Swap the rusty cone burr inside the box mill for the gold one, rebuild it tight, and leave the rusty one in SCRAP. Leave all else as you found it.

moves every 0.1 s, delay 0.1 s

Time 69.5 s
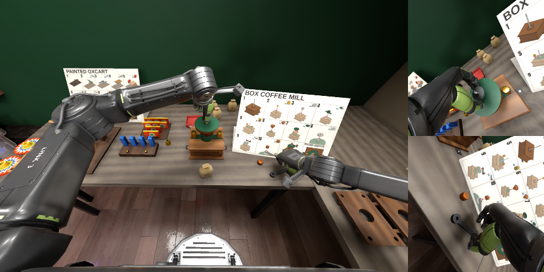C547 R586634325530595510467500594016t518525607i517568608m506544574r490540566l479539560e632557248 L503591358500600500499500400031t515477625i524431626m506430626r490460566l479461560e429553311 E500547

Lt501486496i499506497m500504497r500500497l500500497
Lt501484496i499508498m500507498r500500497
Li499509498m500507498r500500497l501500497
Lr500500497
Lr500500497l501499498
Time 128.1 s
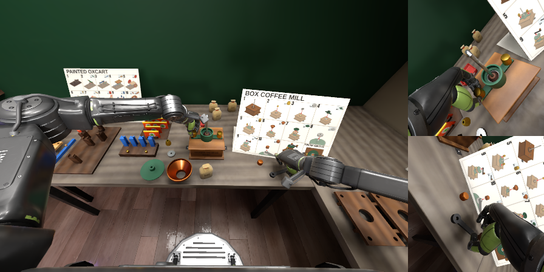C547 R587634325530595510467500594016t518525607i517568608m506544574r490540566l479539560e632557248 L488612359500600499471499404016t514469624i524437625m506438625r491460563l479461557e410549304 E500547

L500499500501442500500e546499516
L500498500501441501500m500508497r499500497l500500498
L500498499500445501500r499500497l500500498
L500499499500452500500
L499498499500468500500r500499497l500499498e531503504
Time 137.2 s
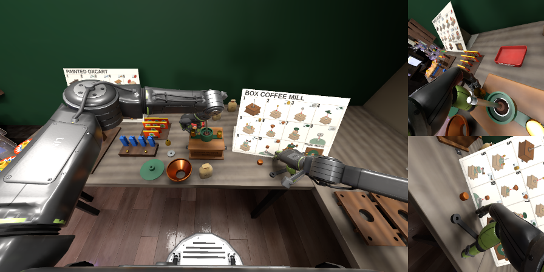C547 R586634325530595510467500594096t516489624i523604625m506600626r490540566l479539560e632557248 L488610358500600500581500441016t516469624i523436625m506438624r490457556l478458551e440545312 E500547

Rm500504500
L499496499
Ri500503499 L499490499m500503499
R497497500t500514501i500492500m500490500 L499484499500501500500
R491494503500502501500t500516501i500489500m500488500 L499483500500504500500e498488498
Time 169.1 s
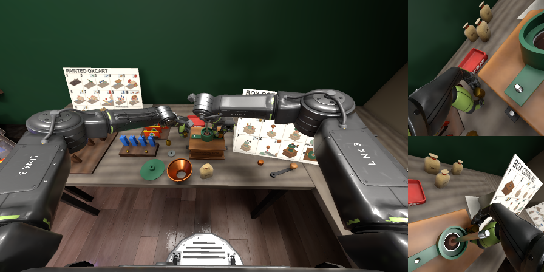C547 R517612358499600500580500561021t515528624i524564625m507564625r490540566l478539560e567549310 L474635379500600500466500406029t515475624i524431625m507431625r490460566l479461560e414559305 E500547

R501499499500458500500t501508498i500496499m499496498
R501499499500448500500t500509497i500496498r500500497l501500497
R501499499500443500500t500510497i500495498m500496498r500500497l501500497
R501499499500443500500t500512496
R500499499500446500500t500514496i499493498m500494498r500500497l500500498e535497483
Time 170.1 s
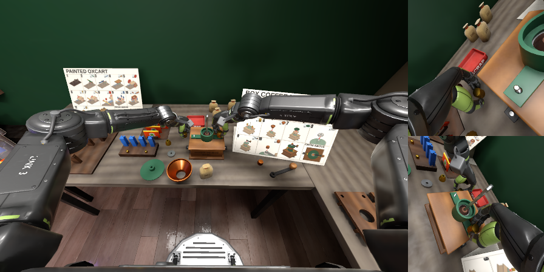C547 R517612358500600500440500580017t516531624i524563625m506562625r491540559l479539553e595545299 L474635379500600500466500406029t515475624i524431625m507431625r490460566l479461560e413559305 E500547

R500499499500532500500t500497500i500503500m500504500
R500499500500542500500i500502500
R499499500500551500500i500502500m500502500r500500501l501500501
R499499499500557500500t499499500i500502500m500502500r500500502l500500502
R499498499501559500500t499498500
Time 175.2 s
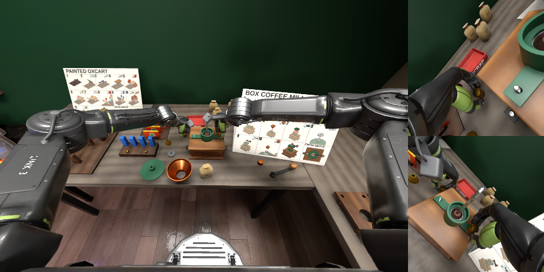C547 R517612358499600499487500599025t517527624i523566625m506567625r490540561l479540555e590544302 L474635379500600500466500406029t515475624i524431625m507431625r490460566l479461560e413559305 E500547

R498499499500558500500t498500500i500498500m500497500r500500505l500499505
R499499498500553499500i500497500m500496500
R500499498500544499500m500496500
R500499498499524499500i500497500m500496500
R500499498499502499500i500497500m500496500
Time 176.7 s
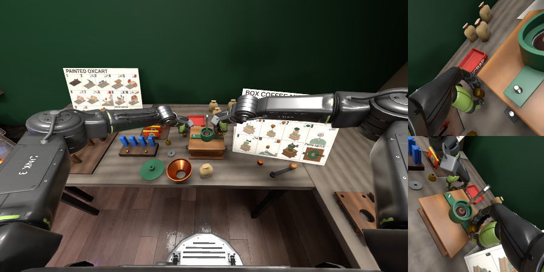C547 R517612358500600500448500586016t516531624i523562625m506562624r491540561l479540555e594543300 L474635379500600500466500406029t515475624i524431625m507431625r490460566l479461560e413559305 E500547

R500500499500510500500t500498500i500502500m500502500r500500502e498504502
R500500499500529500500t500496500i499504500m500504500e495514505
R500500499500542500500
R500498500500551500500i500502500
R499497500501556500500t500499500m500502500l500500501
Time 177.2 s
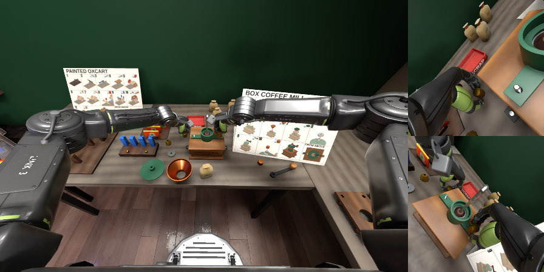C547 R517613358500600499473501596024t516527624i523566625m506565625r491540562l479540556e592546301 L474635379500600500466500406029t515475624i524431625m507431625r490460566l479461560e413559305 E500547

R499498500501558500500t499499500i500501500m500502500r500500502l500500502
R499498500500557499500t499505500i500496500m500496500r499500504l500500503
R499498499500551499500t499504500i500496500m500496500
R500499498500540499500t499500500m500496500
R501499498500518499500t500501500
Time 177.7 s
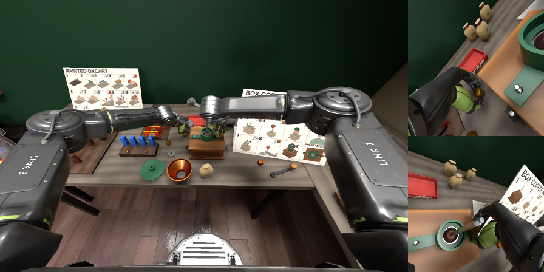C547 R517612358499600500569500573021t515528624i523564625m506564625r490540566l479539559e570548310 L474635379500600500466500406029t515475624i524431625m507431625r490460566l479461560e414559305 E500547

R501499499500495500500t501507499i500499500m500497499r500500499
R501499499500473500500t501514497i499496499m500494498r500500497l500500497
R501498499500457500500t501514496i499495498m500494497
R501499499500447500500t500514495i499495498m500494497r500500497l501500497
R502499499500443500500t500515495i499494498m500493497r500500497l501501498
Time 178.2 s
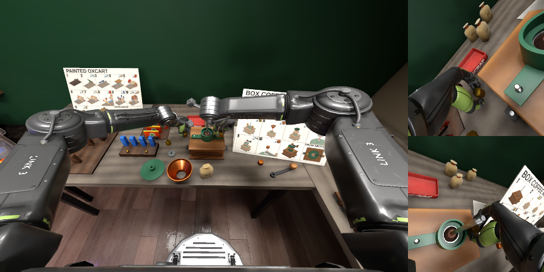C547 R517613358500600500553500585017t516531624i523562625m506563625r490540564l478540557e574547309 L474635379500600500466500406029t515475624i524431625m507431625r490460566l479461560e414559305 E500547

R502498499500443500500t499514495l501501498
R501499499500445500500r500500497l500500498e535498483
R501499499501451500500r500501497l500500498
R501498499501458501500e513490491
R501498500501474501500r500501497l500501498
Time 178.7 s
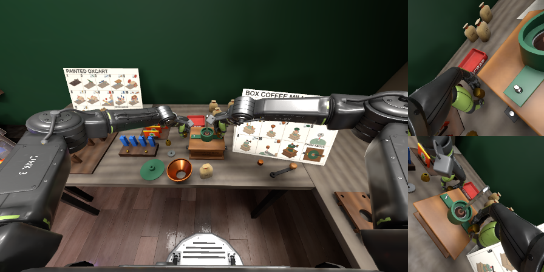C547 R517613358501600500457501590016t517531624i523562625m506563625r490540560l479540554e594545300 L474635379500600500466500406029t515475624i524431625m507431625r490460566l479461560e413559305 E500547

R501498501501490501500e500494499
hold
Rt498514496r500501499l500501499
R500498500500501500500t498511497i500496499m500494498
R501498500500504500500t499504499i500498499m500498499
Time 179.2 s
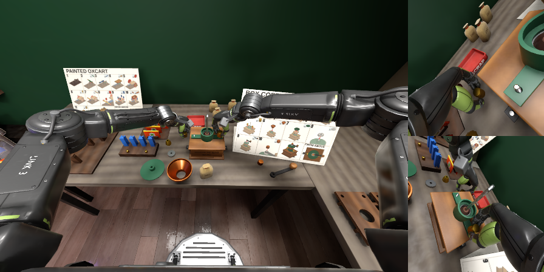C547 R517612358500600500437499577016t517531624i523562625m506563625r490541557l478541552e595542299 L474635379500600500466500406029t515475624i524431625m507431625r490460566l479461560e414559305 E500547

R501498500500509500500t500499500i500501500m500501500r500499500l500499501
R501499500500521500500t500497500i500503500m500503500e496510504
R501498500500534500500t500497500i500504500m500503500e492515507
R500499499500544500500
R499499499500553500500i499501500
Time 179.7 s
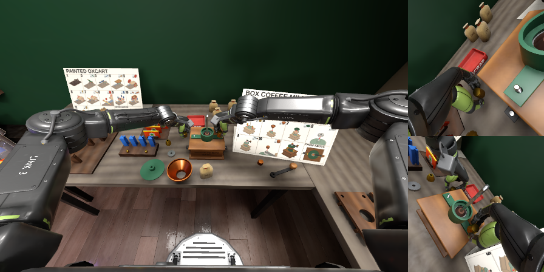C547 R518612358500600500464500593023t516528624i524565625m506566625r490541557l478541552e594545301 L474635379500600500466500406029t515475624i524431625m507431625r490460566l479461560e413559305 E500547

R498499499500558500500t500499500i500501500m500502500r500500503l501500502
R498498500500559500500t500499500r500500504l500500503
R499499499500554499500t499504501i501498501m500496501r500500509l501498507
R500499498500547499500t499501501
R500499498500533499500t499499500i500497500m500495500
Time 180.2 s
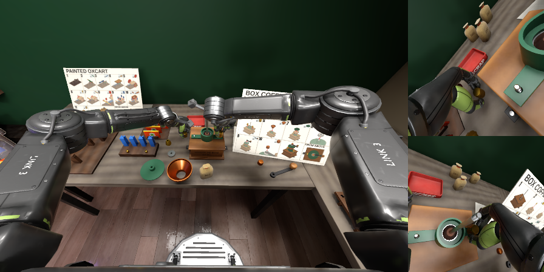C547 R517612358499600500561500579026t516526624i524567625m506567625r490540562l478540556e573547309 L474635379500600500466500406029t515475624i524431625m507431625r490460566l479461560e414559305 E500547

R500499498499515499500i500495500m500496499
Rt500508498i499498499
R500499498500500500500t501515497i499496499m500494498r500500497l500500498
R500498498500498500500t502520495i499494498m499492497l501500497
R501496499500494500500i499493498m499491496r500500497
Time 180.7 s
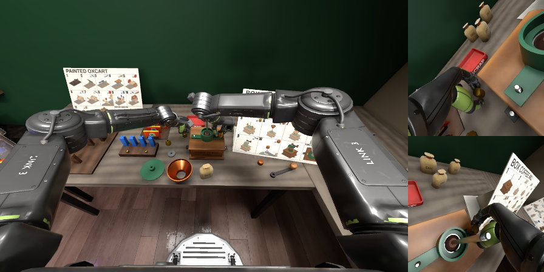C547 R517612358500600500582500557018t515530624i523562625m507563626r490540566l479539559e565549310 L474635379500600500466500406029t515475624i524431625m507431625r490460566l479461560e414559305 E500547

R501496499500482500500i499492498m499490496r500500497l501501497
R501496500500465500500t500516495r500500497
R502496499500452501500r500500497l500500498
R502497499500445501500i499494498r500500497l500500498
R501497499500443500500
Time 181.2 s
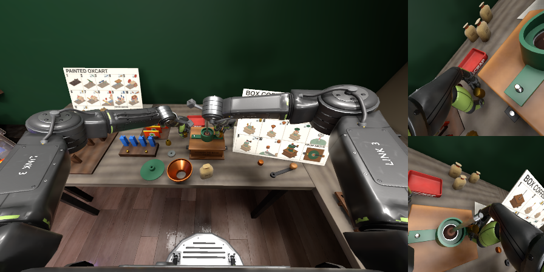C547 R517612358500600499536501593016t516531624i524561625m506562626r490540560l479539555e582545306 L474635379500600500466500406029t515475624i524431625m507431625r490460566l479461560e414559305 E500547

R501497499501444500500r500501497l500501498
R501497499501448501500e531497484
R501497499500455501500
R501497500500465501500t498516495r499501499l500501499e509494494
R501496500501481501500
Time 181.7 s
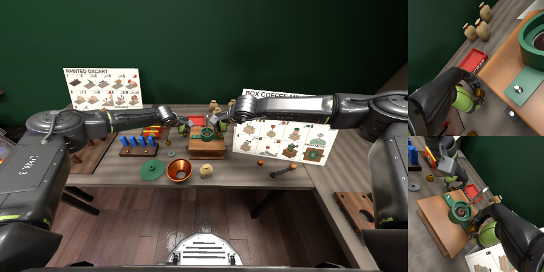C547 R517612358500600500451501587016t516531624i523562625m506562626r490541557l479540552e595545300 L474635379500600500466500406029t515475624i524431625m507431625r490460566l479461560e413559305 E500547

R501495500
R500495500500499500500r500501499l500501499
hold
hold
R500498500500504501500t498510497i499495498m500494497
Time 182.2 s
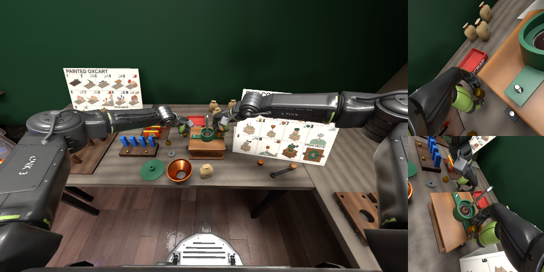C547 R517612358500600500437500577016t516531624i524562625m506562626r490542556l478542551e596544299 L474635379500600500466500406029t515475624i524431625m507431625r490460566l479461560e414560305 E500547

R500501500500511500500t500502500i500499500m500499500
R500501500500523500500t500499500i500502500m500502500e494511505
R501501500500535500500t501497500i500504500m500504500e491514507
R501501500500546500500t501495499i500506500m500506499r500499501l500499501
R500499500500554500500t500495499i500506500r500499504l500500503
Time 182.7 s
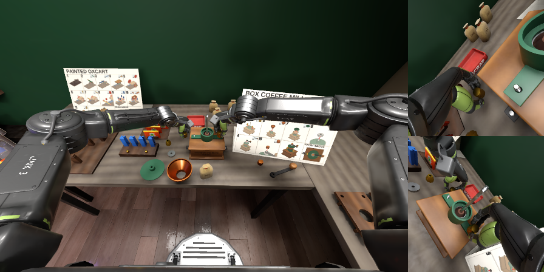C547 R517612358499600500465500594021t516529625i524564625m506565626r490542556l478542551e594547301 L474635379500600500466500406029t515475624i524431625m507431625r490460566l479461560e413560305 E500547

R498499499500557500500t499497500i500504500l500499504
R498499498500558499500t499501500i500500501m500499500r500499507l501498506
R499500497500554499500t499505500i500494500m500495500r500499507l501497506
R500500498500547499500t500505500i500495500
R500500498499532499500t500504500i500494500m501495500
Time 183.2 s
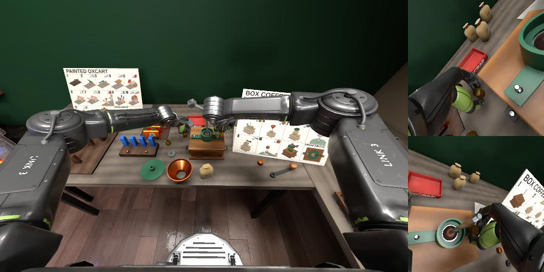C547 R517612358499600501569500573024t515527624i524566625m506566625r490540565l479539558e568549310 L474635379500600500466500406029t515475624i524431625m507431625r490460566l479461560e414559305 E500547

R500499498499514500500t500499500i500495500m501495500
Rt500502500i500499500m500499500
Rt501508498i499498498m499497498r500500498l500501498
R500498498500497500500t502515496i499495498m499495497r500500497l501500497
R500496499500493500500t501516495i499494498m500494497l501501497
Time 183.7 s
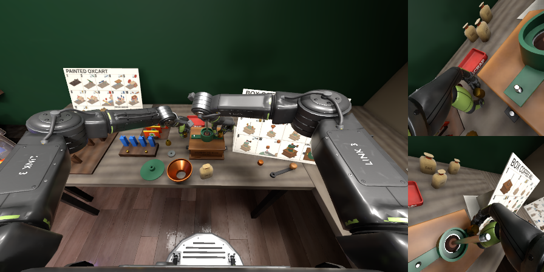C547 R517612358499600500582501557019t515529624i524562625m506563625r490540566l478539559e565550311 L474635379500600500466500406029t515475624i524431625m507431625r490460566l479461560e414559305 E500547

R501496499500480500500i499492498m500492497r500500497l501501497
R501496499500463500500r500500497
R502496499501451500500t500514496l500500498
R501496499501445500500r500500497l500500498
R501497500500443500500l500500498
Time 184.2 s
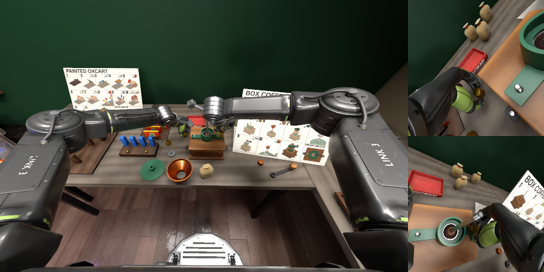C547 R517612358500600500544500590016t516530624i523561625m506562625r490540561l479540555e577547308 L474635379500600500466500406029t515475624i524431625m507431625r490460566l479461560e414559305 E500547

R501497500500445500500
R501497499500449501500t500515495r500501498l500501498e529498485
R501497500500455501500
R501496500501466501500e509495494
R501495500501483501500t499515495r500501499l500501499e503493497
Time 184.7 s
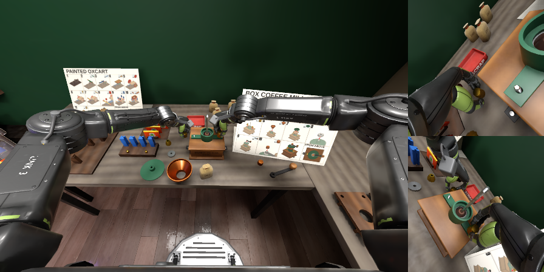C547 R517612358501600499450501586016t516530624i523561625m506562625r490541558l478541552e595546300 L474635379500600500466500406029t515475624i524431625m507431625r490460566l479461560e413560305 E500547

hold
hold
Rr499501499
hold
R501495500500500500500
hold
